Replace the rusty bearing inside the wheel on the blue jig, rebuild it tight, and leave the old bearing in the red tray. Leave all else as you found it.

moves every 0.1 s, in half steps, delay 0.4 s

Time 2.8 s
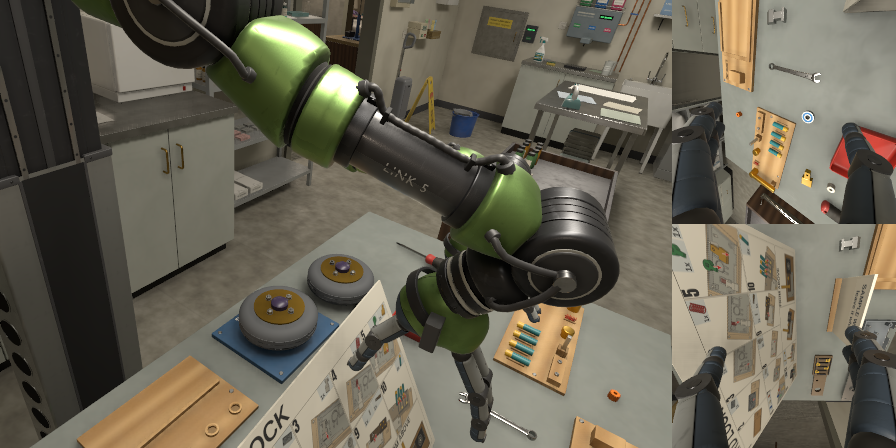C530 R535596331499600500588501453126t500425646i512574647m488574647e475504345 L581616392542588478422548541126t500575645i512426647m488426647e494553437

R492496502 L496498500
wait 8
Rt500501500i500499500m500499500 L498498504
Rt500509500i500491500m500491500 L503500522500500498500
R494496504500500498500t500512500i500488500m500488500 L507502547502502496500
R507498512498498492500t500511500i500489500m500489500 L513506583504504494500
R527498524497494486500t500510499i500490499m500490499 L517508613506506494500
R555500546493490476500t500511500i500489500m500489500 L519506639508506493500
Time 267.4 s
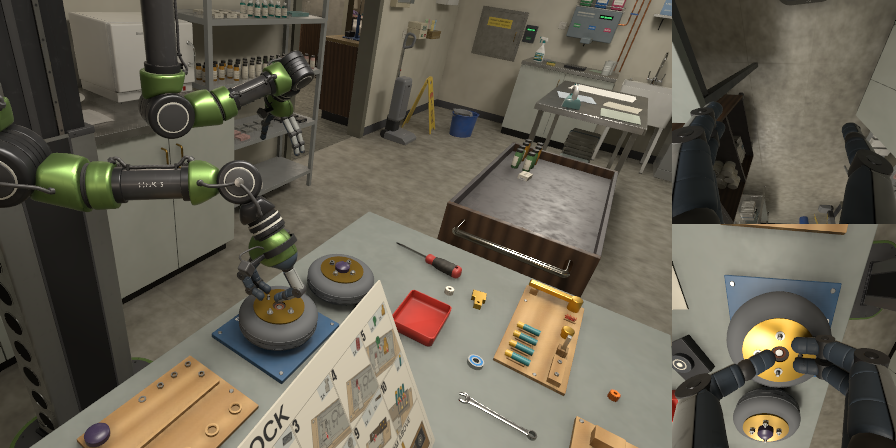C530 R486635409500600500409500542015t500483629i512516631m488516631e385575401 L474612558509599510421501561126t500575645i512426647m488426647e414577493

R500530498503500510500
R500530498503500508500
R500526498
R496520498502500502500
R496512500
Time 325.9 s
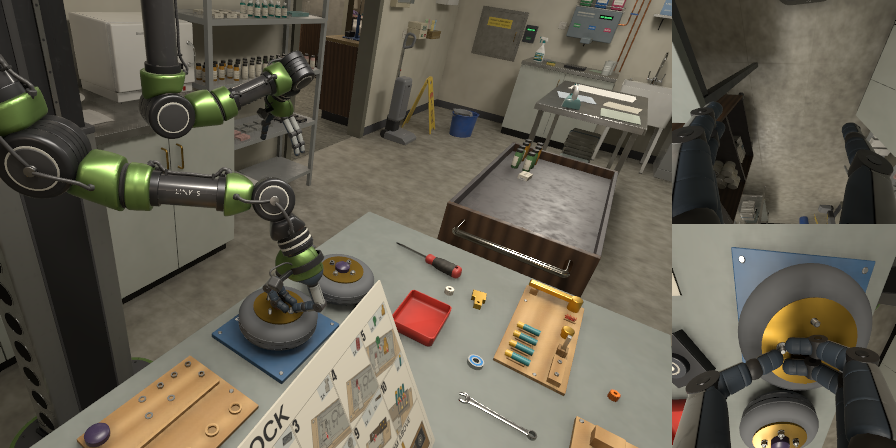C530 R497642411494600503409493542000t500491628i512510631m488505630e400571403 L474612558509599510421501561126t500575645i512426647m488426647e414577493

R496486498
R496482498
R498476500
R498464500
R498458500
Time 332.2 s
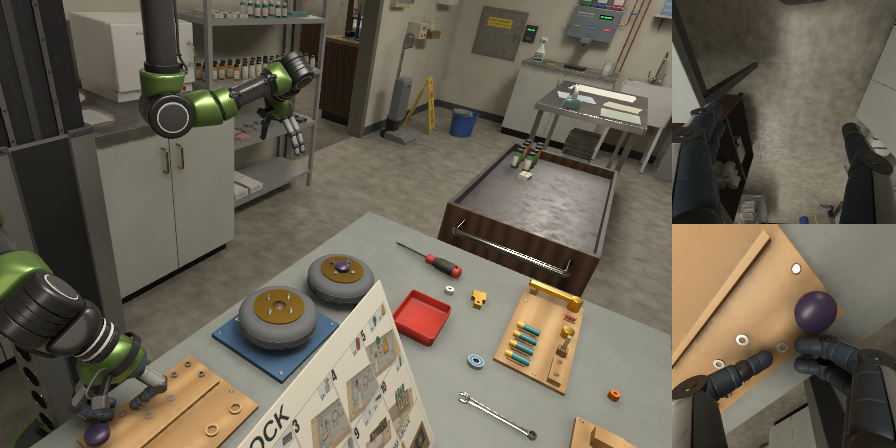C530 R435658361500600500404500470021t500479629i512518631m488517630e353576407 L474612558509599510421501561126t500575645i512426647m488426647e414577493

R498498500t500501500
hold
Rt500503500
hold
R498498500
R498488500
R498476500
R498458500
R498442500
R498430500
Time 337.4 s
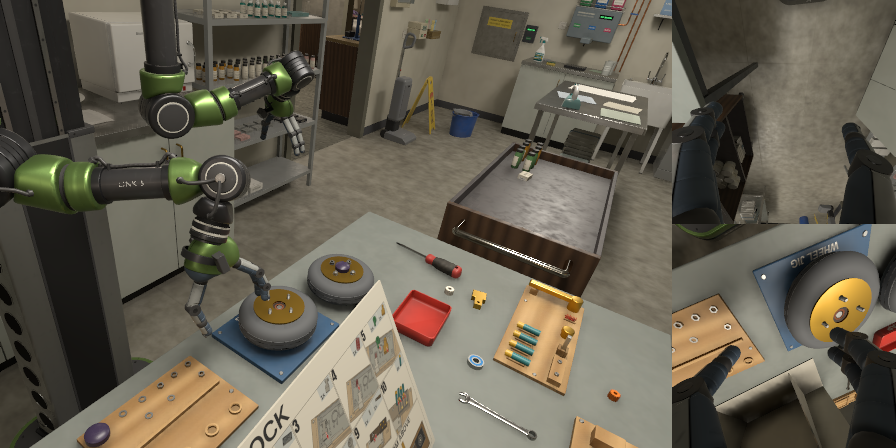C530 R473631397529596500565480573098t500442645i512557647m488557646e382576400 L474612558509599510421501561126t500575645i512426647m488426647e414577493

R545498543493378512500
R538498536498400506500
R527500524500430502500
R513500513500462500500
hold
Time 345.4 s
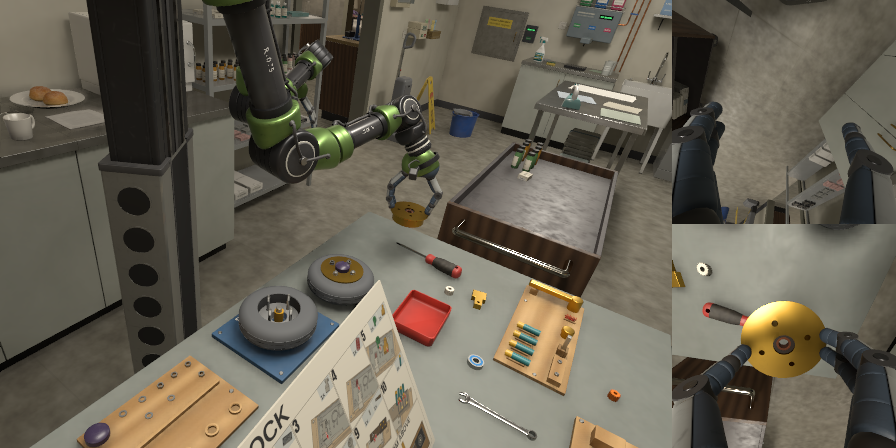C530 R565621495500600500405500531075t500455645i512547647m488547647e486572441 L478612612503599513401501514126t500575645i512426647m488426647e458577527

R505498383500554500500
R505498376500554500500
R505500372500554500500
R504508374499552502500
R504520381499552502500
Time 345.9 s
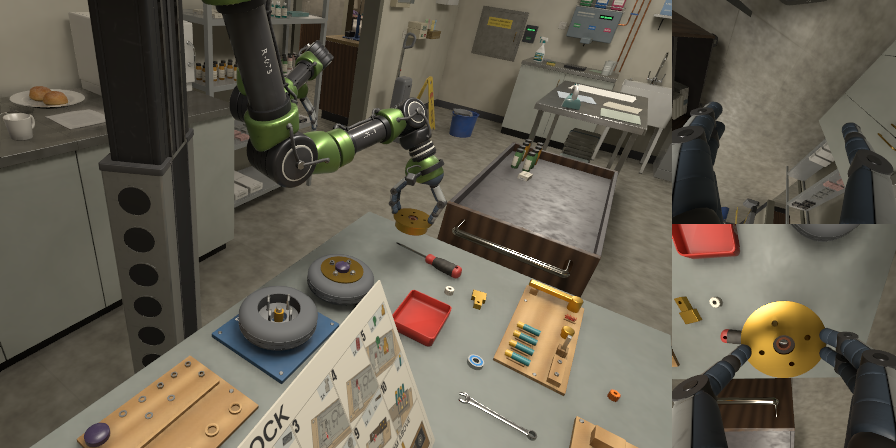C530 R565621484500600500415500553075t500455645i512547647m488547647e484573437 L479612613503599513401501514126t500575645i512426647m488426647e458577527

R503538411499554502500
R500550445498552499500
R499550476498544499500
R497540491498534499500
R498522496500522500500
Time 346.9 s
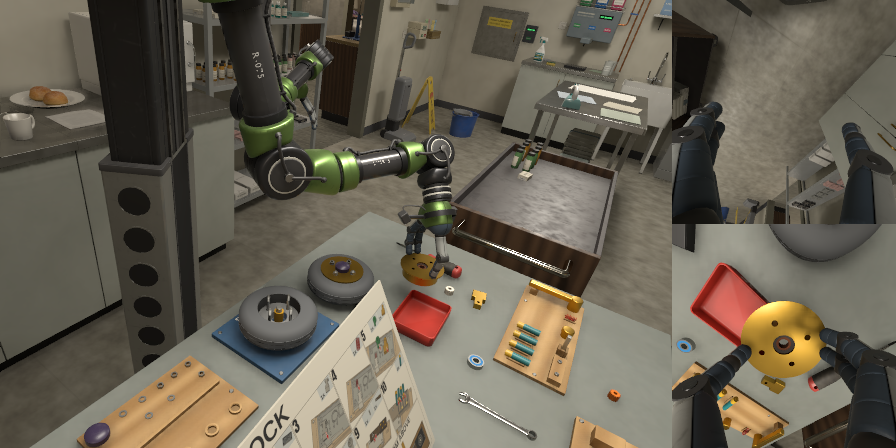C530 R567632450500600500469500595075t500455645i512547647m488547647e484575429 L479612613503599513401501514126t500575645i512426647m488426647e458577527

R498512484
R497524472
R497532465
R498534467
R498530477
R499522487
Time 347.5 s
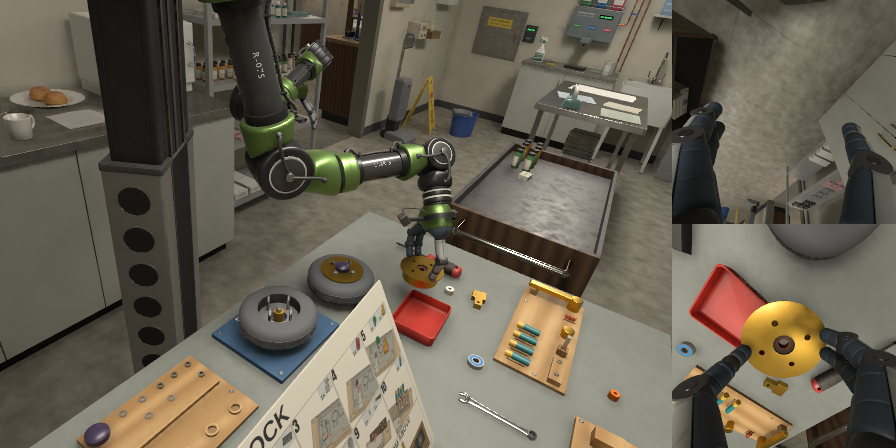C530 R567634449500600500471500596075t500455645i512547647m488547647e484575429 L479612613503599513401501514126t500575645i512426647m488426647e458577527

R497514493
R498508496
R497504498
R497502498
hold
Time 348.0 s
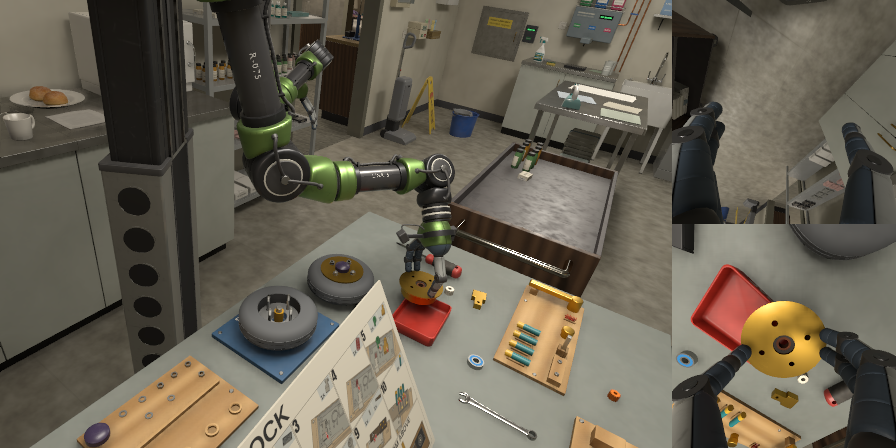C530 R567641444499600500471500596075t500455645i512547647m488547647e483575427 L479612612503599513401501514126t500575645i512426647m488426647e458577527

R498498499
hold
hold
R498500499t500539490i500469495m500466494
Rt500519499i500486500m500484500
Rt500493502i500506501m500505501
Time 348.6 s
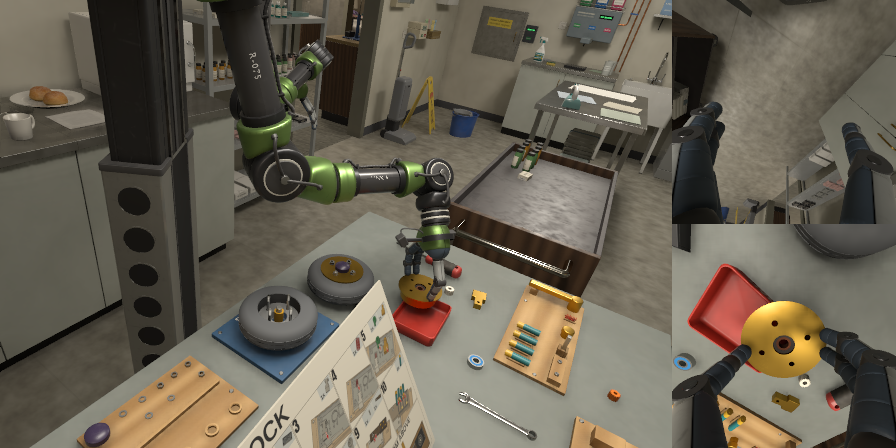C530 R567642444500600500471500596075t500455645i512547647m488547647e483575427 L479612613503599513401501514126t500575645i512426647m488426647e458577527

Rt500484501i500513500m500512500
Rt500481499i500516499m500515499
Rt500483497i500513498m500513498
Rt500494499i500504499m500504499
Rt500501500
L497498498
Ri500499500m500499500
hold
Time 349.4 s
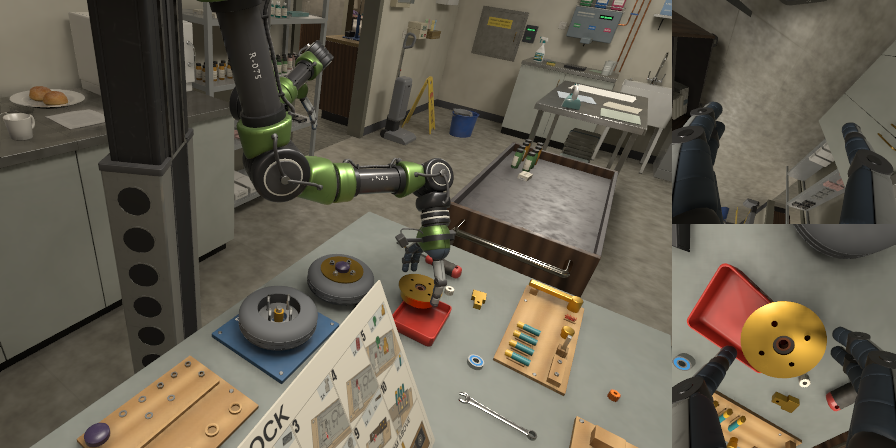C530 R567642444500600500471500596108t500436645i512561646m488561646e483575427 L479612613503599513401501514126t500575645i512426647m488426647e458577527

hold
R498498499
hold
R498494499
R498490499
R498484499
R497478498
R497472498
R497468498
R498472499
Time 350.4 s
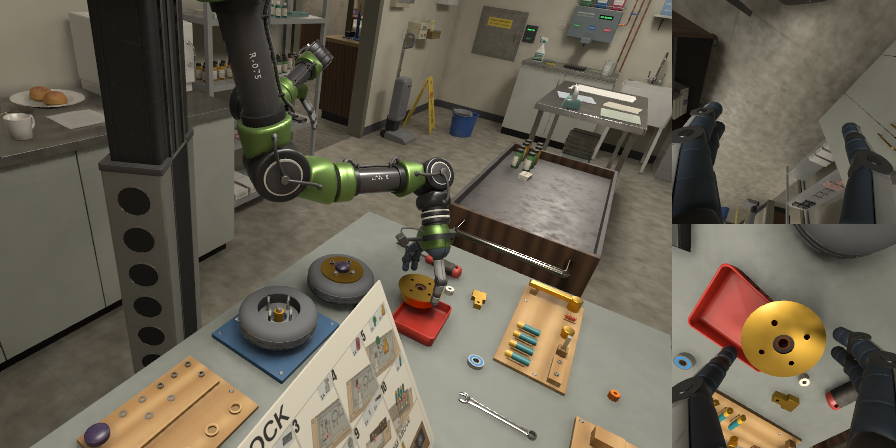C530 R567642444500600500471500596105t500438645i512561646m488560646e483575427 L478612612503599513401501514126t500575645i512426647m488426647e458577527

R498482499
hold
hold
hold
R494498513
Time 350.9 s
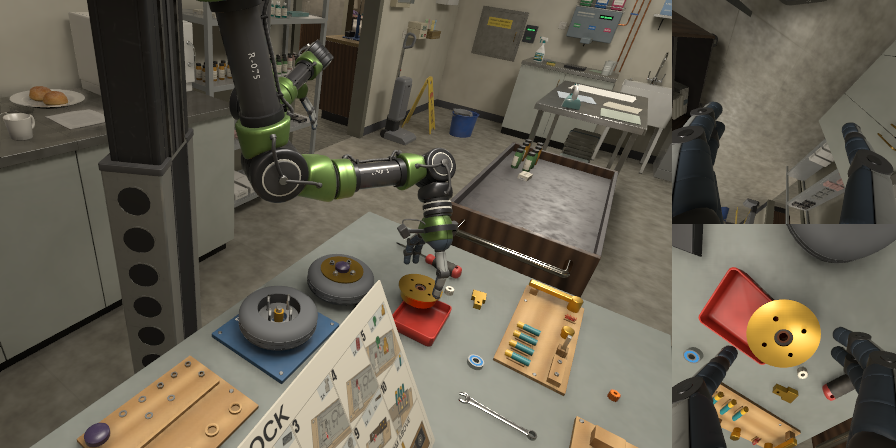C530 R567636444500600500471500596105t500438645i512561646m488560646e483575427 L478612612503599513401501514126t500575645i512426647m488426647e458577527

R489498528
R481498554
R477502571
R477514568
R483526551
R490532527
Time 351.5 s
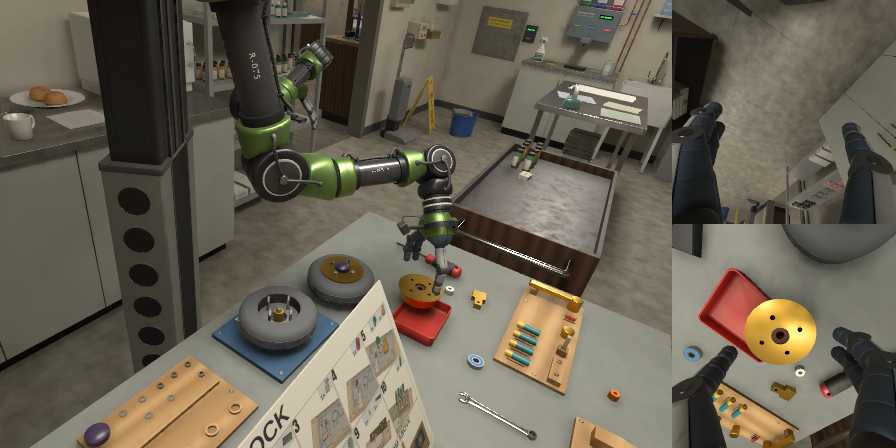C530 R567635446500600500471500596105t500438645i512561646m488560646e483575428 L478612612503599513401501514126t500575645i512426647m488426647e458577527

R495532511
R497526501
R498518499
hold
hold
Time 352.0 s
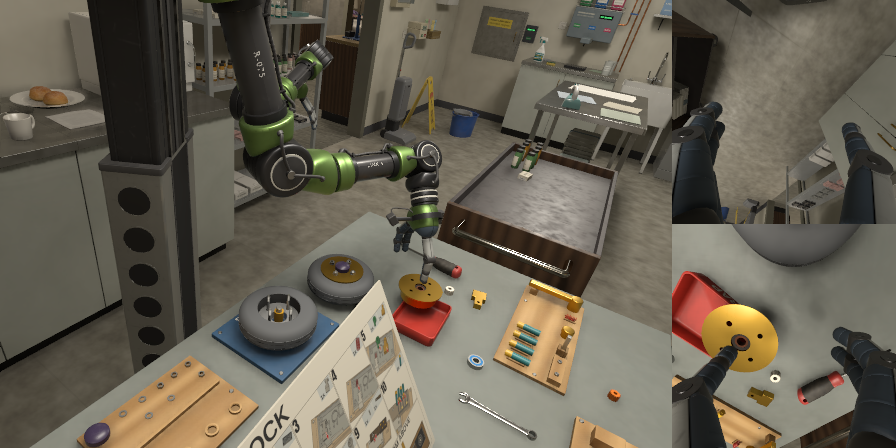C530 R563639458500600500471500596105t500439645i512560646m488560646e484574431 L478612613503599513401501514126t500575645i512426647m488426647e458577527

hold
R497504498
R498508496
R498510496
R498508496
R497510498500498500500
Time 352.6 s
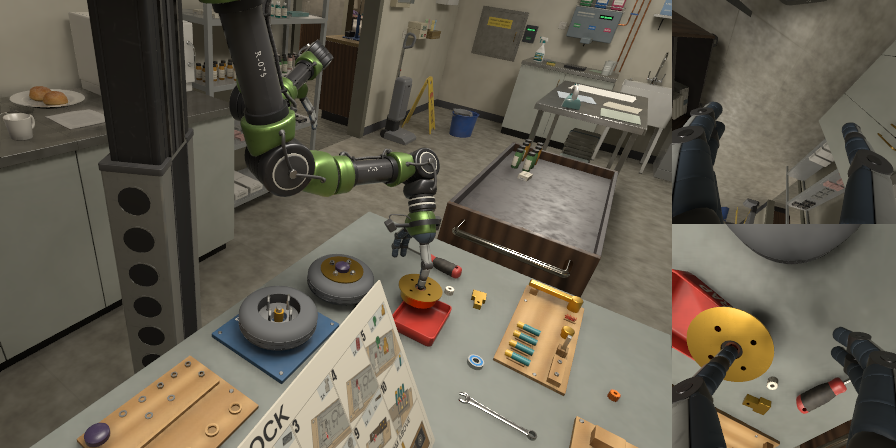C530 R563643458500600500471500596105t500439645i512560646m488560646e484574432 L478612613503599513401501514126t500575645i512426647m488426647e458577527

R498510499
R498508499
R498508499
R498508499
R498508499
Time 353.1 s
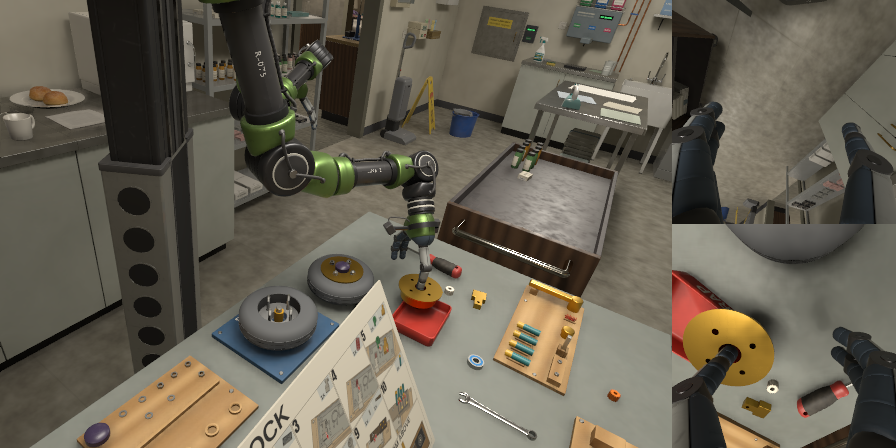C530 R563645458500600500471500596104t500439645i512560646m488560646e484574432 L478612613503599513401501514126t500575645i512426647m488426647e458577527

R499508497
R499508497
R499508497
R498508499
R498508499
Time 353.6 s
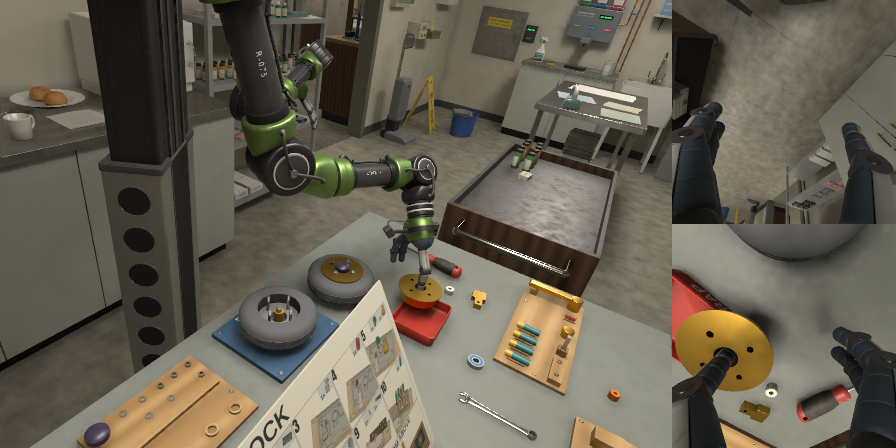C530 R563647458500600500470500595104t500439645i512560646m488560646e485574432 L478612613503599513401501514126t500575645i512426647m488426647e458577527

R498508499
R498508499
R498506499
R497504498
hold
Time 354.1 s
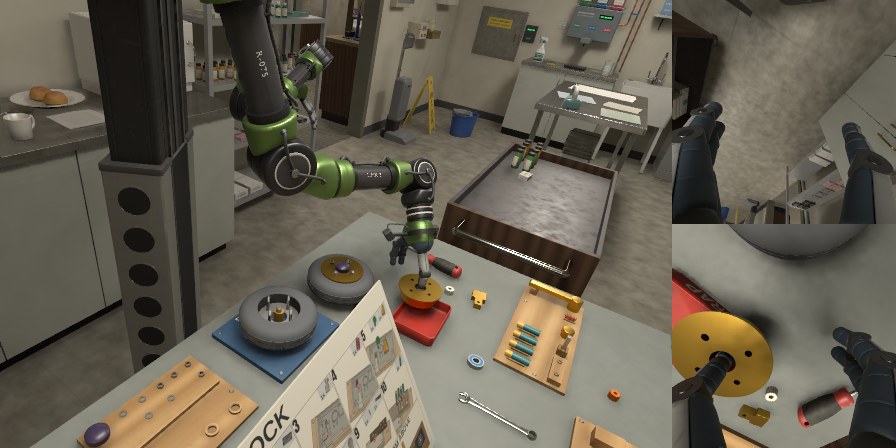C530 R563649458500600500470500595104t500439645i512560646m488560646e485574432 L478612613503599513401501514126t500575645i512426647m488426647e458577527

hold
hold
R498494499
R498486499
R498474499
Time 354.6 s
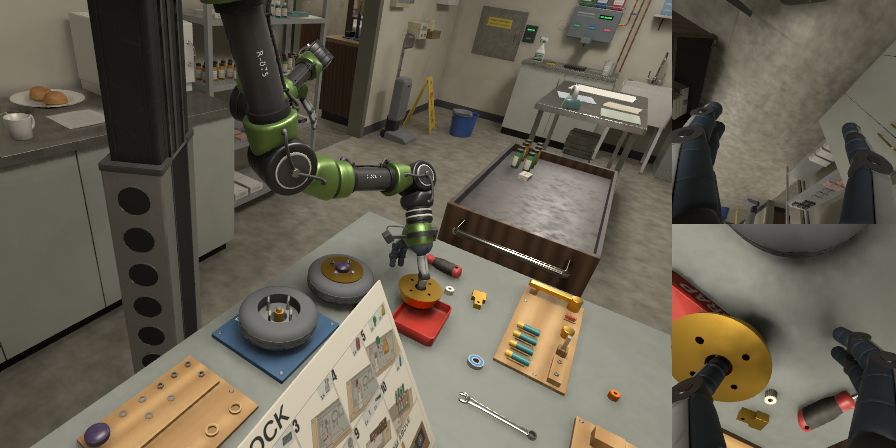C530 R563650458500600500470500595104t500439645i512560646m488560646e485574432 L478612613503599513401501514126t500575645i512426647m488426647e458577527

R499464497
R499444494
R500428488
R505418474
R509418461
R510430459
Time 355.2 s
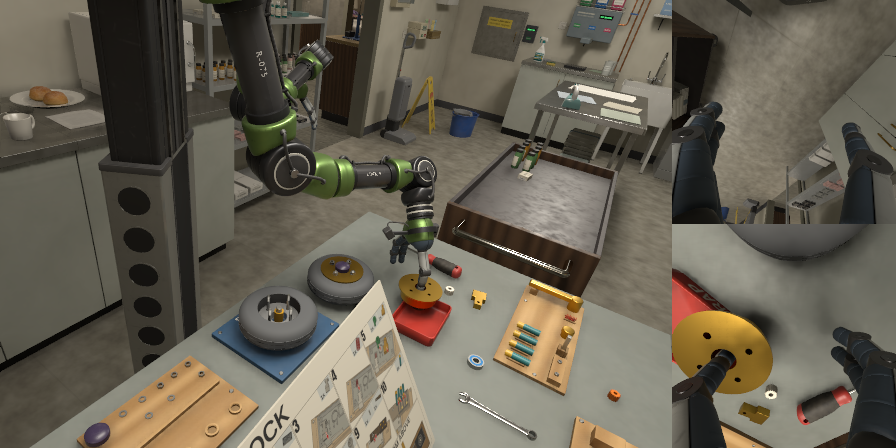C530 R563647458500600500470500595104t500439645i512560646m488560646e485574432 L478612613503599513401501514126t500575645i512426647m488426647e458577527

R509448465
R504470479
R500486488
hold
hold
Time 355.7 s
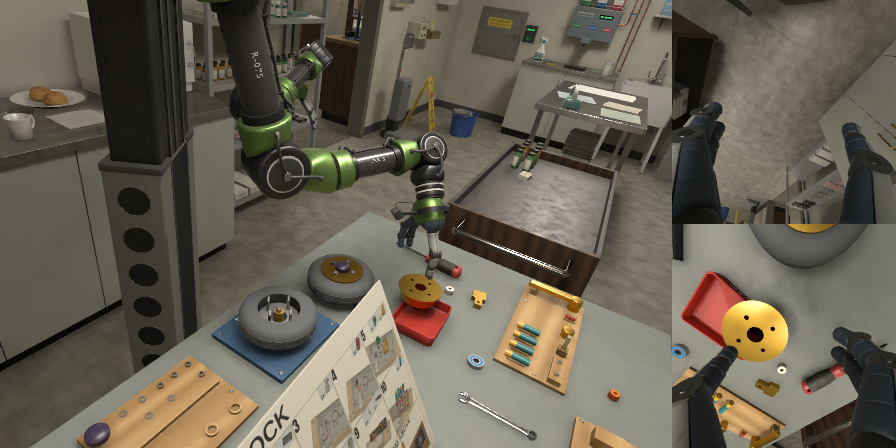C530 R564631453500600500470500595104t500439645i512560646m488560646e483575429 L478612613503599513401501514126t500575645i512426647m488426647e458577527

hold
Rt500499500
Rt500496501i500504501m500504501
Rt500491501i500509501m500509501
Rt500489500i500512500m500512500
Rt500490500i500509500m500509500
hold
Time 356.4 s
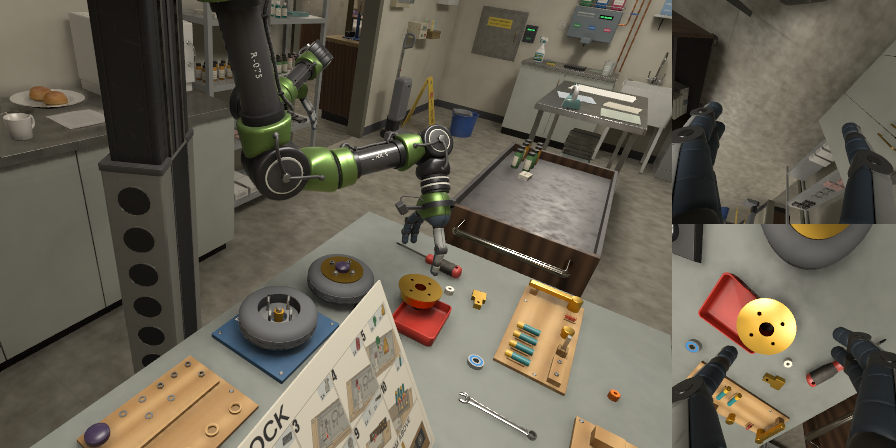C530 R565627451500600500470500595105t500438645i512561646m488560646e483575429 L478612613503599513401501514126t500575645i512426647m488426647e458577527

Rt500498500
hold
hold
R507500483500504500500t500508500i500492500m500492500
R518502466500508500500t500512500i500488500m500488500
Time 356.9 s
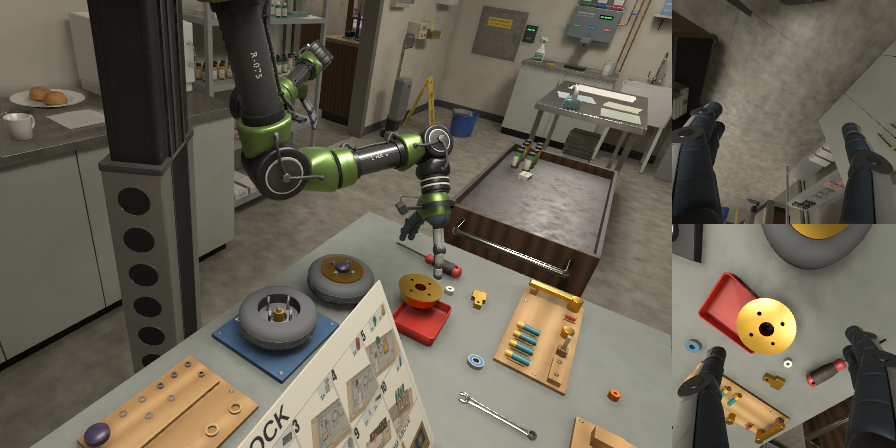C530 R565627451500600500470500595126t500425646i512574647m488574647e483575429 L478612613503599513401501514126t500575645i512426647m488426647e458577527

R532504440501514498500
R546504420501518498500t500510499i500490499m500490499
R557504399500520500500t500510499i500490499m500490499
R563506386498520499500t500511500i500489500m500489500
R565508380498520499500t500511500i500488500m500488500
R566508378498522499500t500512498i500488497m500488497
R568510379498522499500t500511494i500488493m500488493
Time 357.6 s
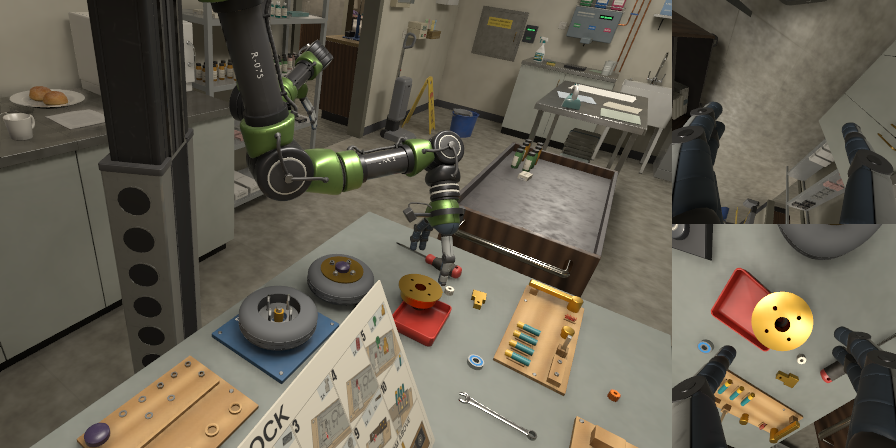C530 R570628443500600500477500597106t500438646i512561647m488561647e485574428 L478612613503599513401501514126t500575645i512426647m488426647e458577527

R565518383498522499500t500512488i500487487m500487487
R555548402499520497500t500513486i500488487m500488487
R541576427501520498500t500509492i500494495m500494495
R521590457501520498500t500508498i500496499m500496499
R508584481498522499500t500501498i500499498m500499498
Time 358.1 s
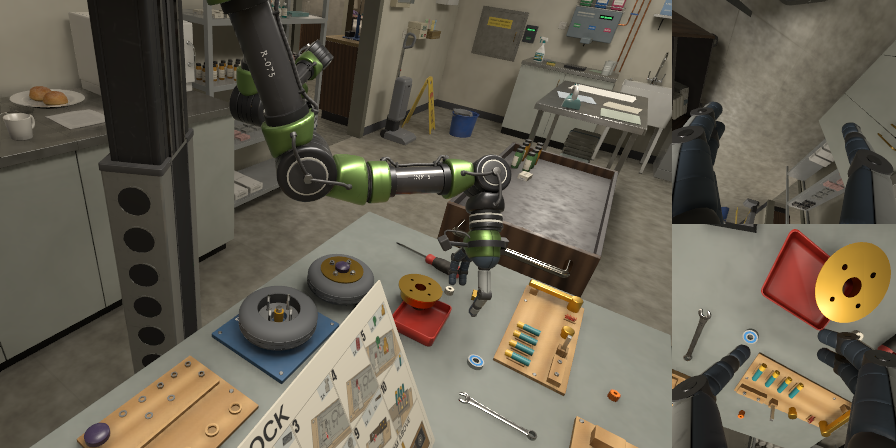C530 R584630418500600500492500600069t500456644i512542644m488542644e498571424 L478612612503599513401501514126t500575645i512426647m488426647e458577527

R499566494498518499500t500504498i500497499m500497499
R497548501498514499500t500514492i500490496m500490496
R497526501t500499498i500500498m500500498
Rt500497500i500501499m500501499
R498502499i500504500m500504500
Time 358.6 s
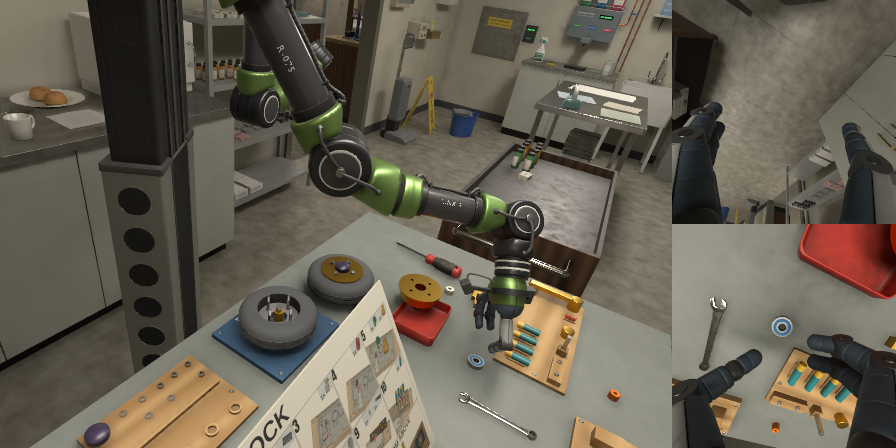C530 R593644403500600500508500600044t500469632i512531634m488530634e511565420 L479612612503599513401501514126t500575645i512426647m488426647e458577527

hold
hold
hold
R498510499
R498520499
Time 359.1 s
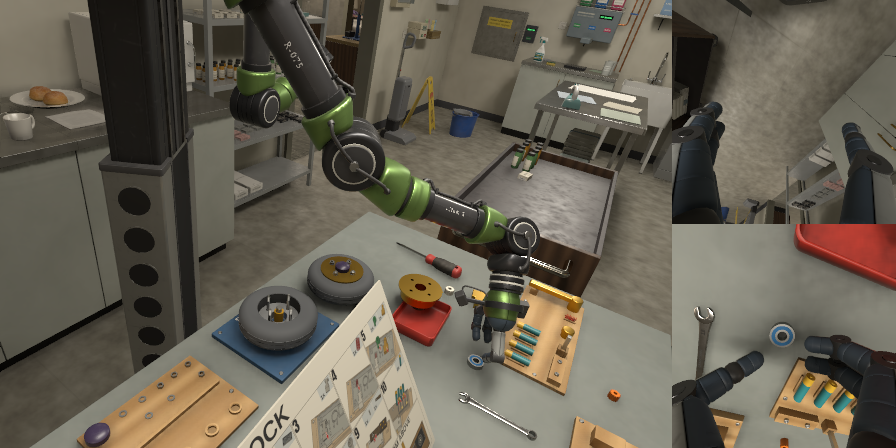C530 R593651403500600500514500599041t500471629i512529631m488528631e515562420 L478612612503599513401501514126t500575645i512426647m488426647e458577527

R497532498
R498536496501500498500
R498534496
R498526496501500496500
R497518498499500494500
R497512498499500494500
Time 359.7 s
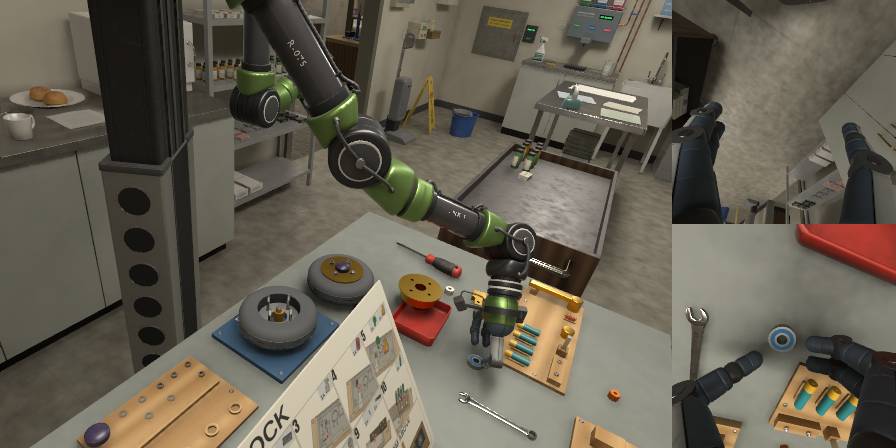C530 R593655403500600500514500599041t500470629i512529631m488529631e517561420 L478612612503599513401501514126t500575645i512426647m488426647e458577527

hold
R497502501
hold
hold
hold
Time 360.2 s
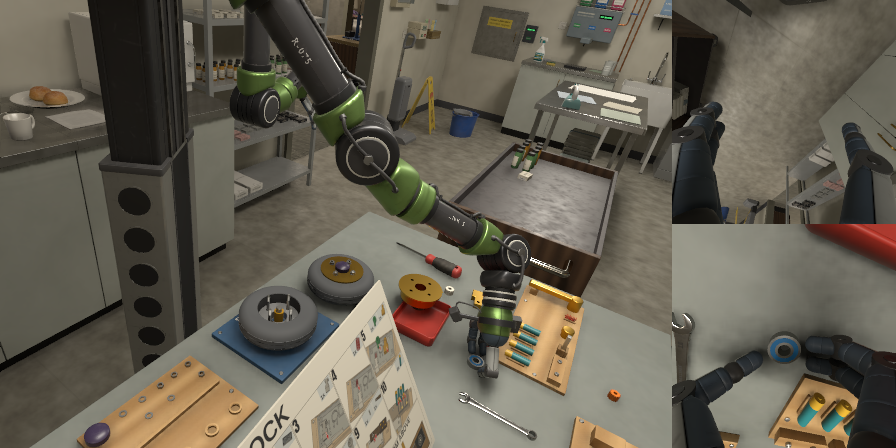C530 R593660402503600499514500599041t500470629i512529631m488529631e520559420 L478612612503599513401501514126t500575645i512426647m488426647e458577527

Rt500505500i500495500m500495500
hold
Ri500495500m500495500
Rt500505500i500495500m500495500
Ri500495500m500495500
Rt500504501i500495500m500495500
Rt500504501i500495500m500495500
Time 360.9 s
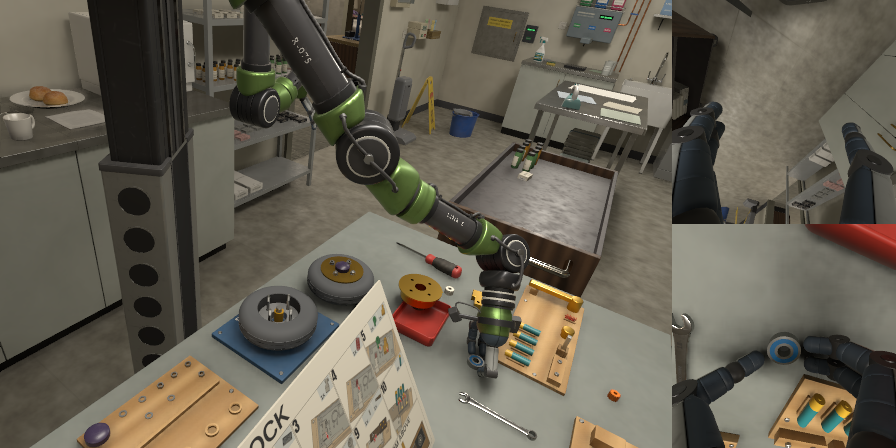C530 R593660402503600499514500599036t500473629i512526631m488526631e520558420 L478612612503599513401501514126t500575645i512426647m488426647e458577527

Rt500499501i500500499m500495500
Rt500499500i500500499m500495500
Rm500495500
Rm500495500
Rm500495500
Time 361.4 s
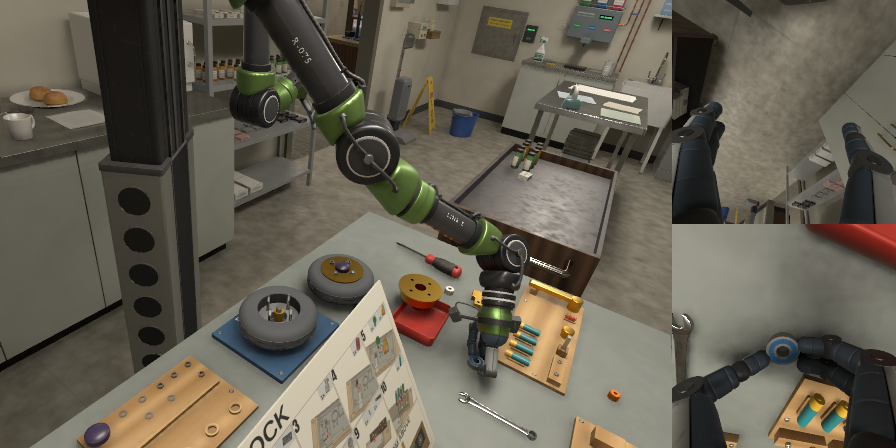C530 R593660402503600499514500599024t500478630i512520631m488519631e520558420 L478612612503599513401501514126t500575645i512426647m488426647e458577527

Rm500499500
Rt500503499i500498499m500499499
Rt500506498i500496499m500497498
Rt500507497i500495498m500495497
R498498499i500495498
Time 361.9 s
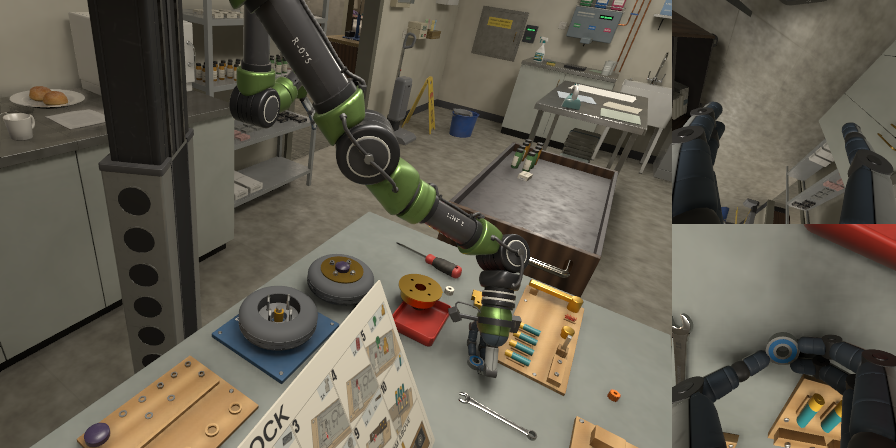C530 R593660403503600499514500599022t500477629i512521631m488513631e520558420 L478612612503599513401501514126t500575645i512426647m488426647e458577527

R498496499t500506497i500494498
R498492499
R497486498t500504499i500496499m500497499
R496476499
R496466499
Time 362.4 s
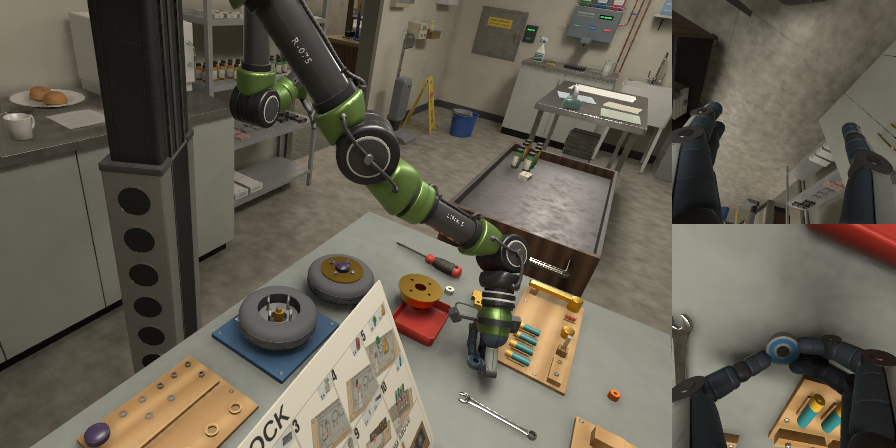C530 R593660403503600499514500599019t500479628i512520630m488512630e520558420 L478612612503599513401501514126t500575645i512426647m488426647e458577527

R497452501
R498438499
R498442499
R498462499
hold
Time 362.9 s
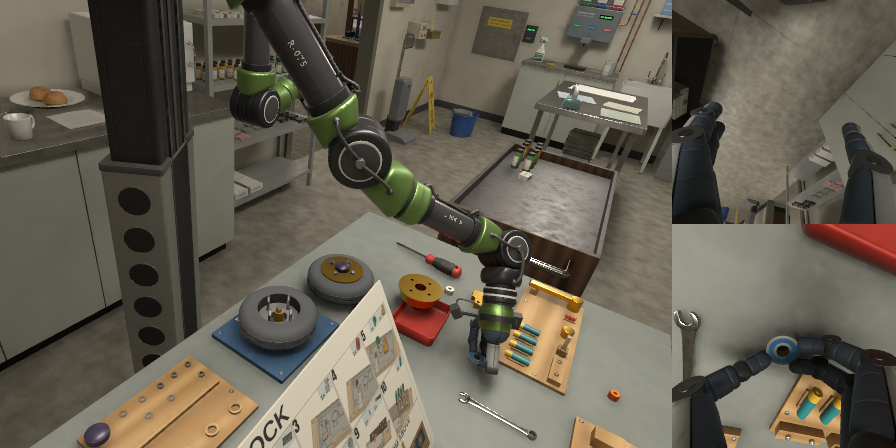C530 R593657402503600500514500599019t500479629i512520631m488512630e517561420 L478612612503599513401501514126t500575645i512426647m488426647e458577527

Ri500495498
Rt500505498
Rt500506497i500494498m500496498
R496496499
R496480499
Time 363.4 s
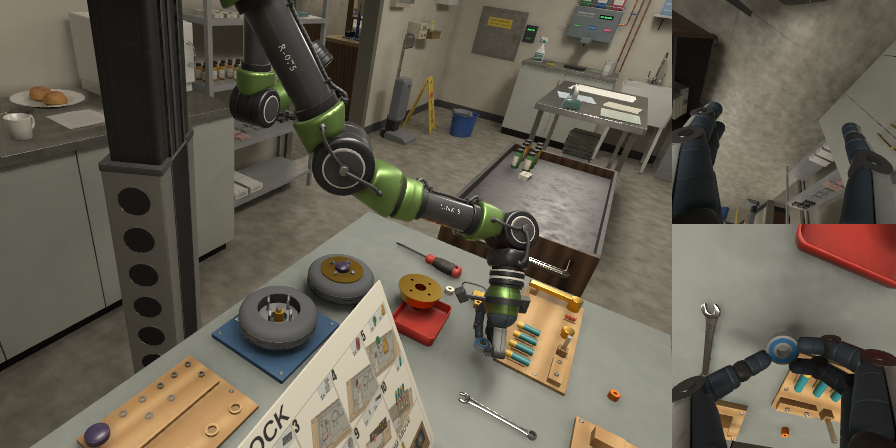C530 R593647403503600499514500599019t500479629i512520631m488512630e512564420 L478612612503599513401501514126t500575645i512426647m488426647e458577527

R496458499i500494497
R498424499
R498400499
R498402499t500505498i500494498
R498422499t500506498
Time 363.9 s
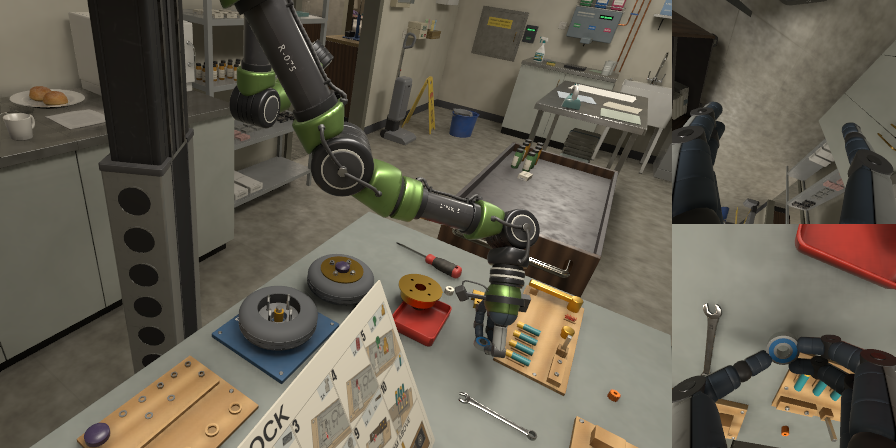C530 R593646403503600499514500599019t500480628i512520631m488511630e511565420 L478612612503599513401501514126t500575645i512426647m488426647e458577527

R498454499m500496498
R498478499
Ri500493497
hold
hold
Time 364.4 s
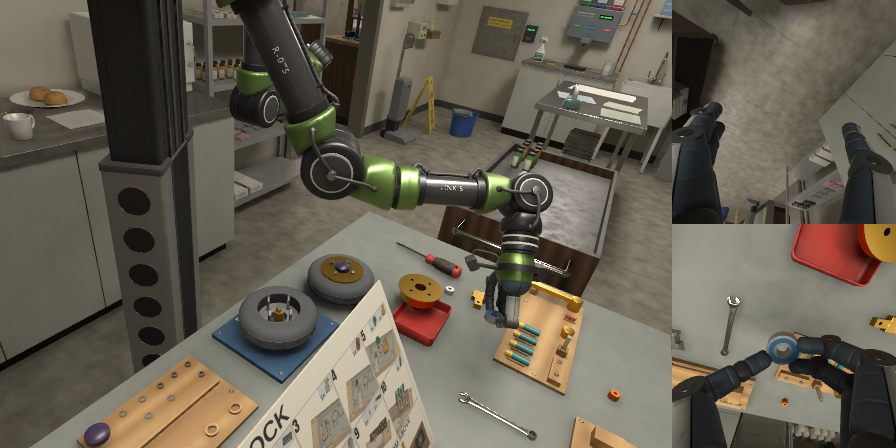C530 R593628403504600500514500599019t500479629i512520630m488511630e507567419 L478612612503599513401501514126t500575645i512426647m488426647e458577527

B498503498
B494511491
B487524481
B481536471
Rt500505498i500494498m500497499 B475546463
Rt500504498m500498499 B472553458
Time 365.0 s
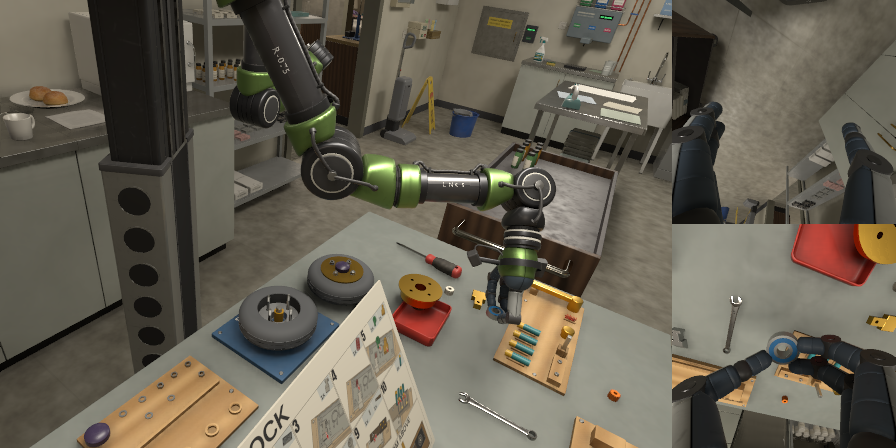C530 R593627402503600500514500599019t500480629i512520631m488511630e507567420 L479612612503599513401501514126t500575645i512426647m488426647e458577527

B471556456
Ri500495498 B472555456
B473551458
B477544464
B482535472
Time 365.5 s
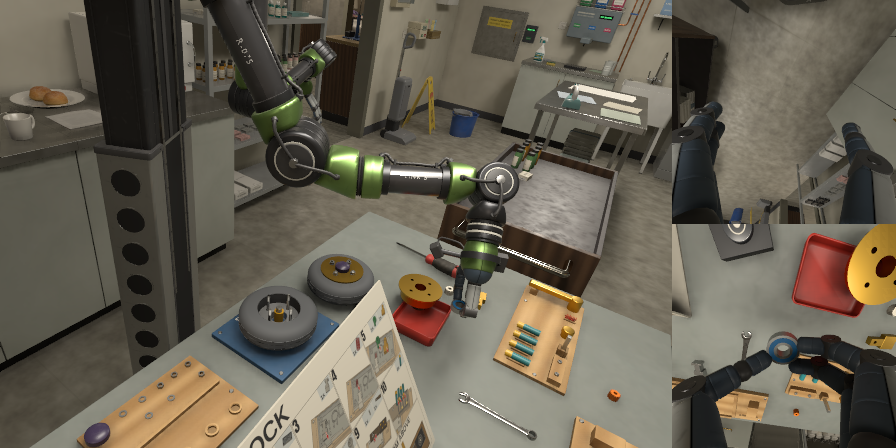C530 R573627406503600499525500597019t500479629i512520631m488511630e490567432 L483612627505599513403501525126t500575645i512426647m488426647e454577544

B488523481
B494510491
hold
hold
hold
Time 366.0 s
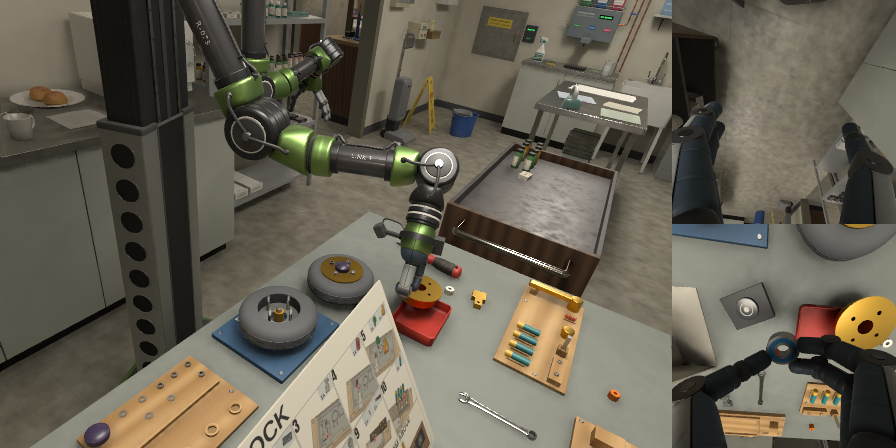C530 R550626414503600498538500593019t500479629i512520631m488511630e471567451 L491612646506599512408501538126t500575645i512426647m488426647e450577567

hold
hold
hold
hold
hold
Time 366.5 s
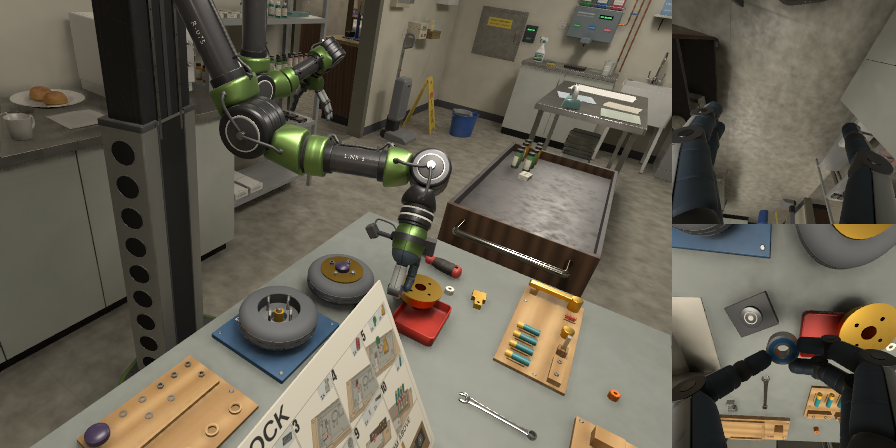C530 R547627413503600499539500592019t500479629i512520631m488511630e469567453 L492611645506599512408501540126t500575645i512426647m488426647e450577569

hold
R482502496
R463502496500498500500
R434502497
R413504495499496502500
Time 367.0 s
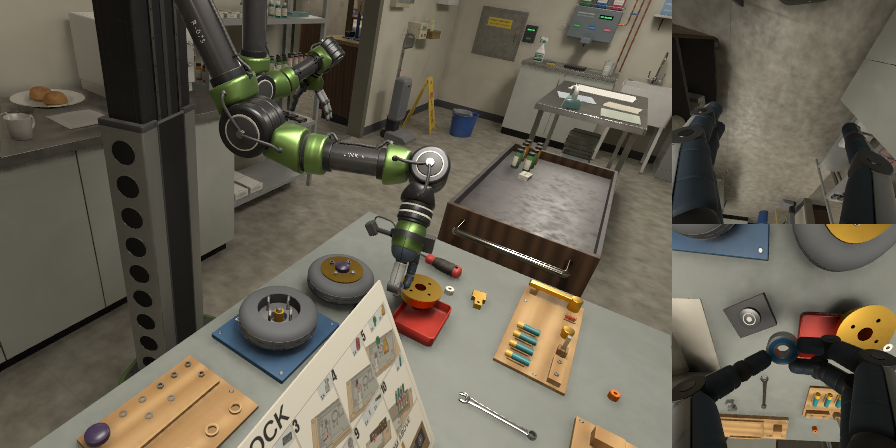C530 R547627414503600498539500592019t500479629i512520631m488511630e469567453 L492612647507599512408501539126t500575645i512426647m488426647e450577569

R391506494501496503500
R379508490501494503500
R373510490
R371510489501496503500
R370510491501496503500
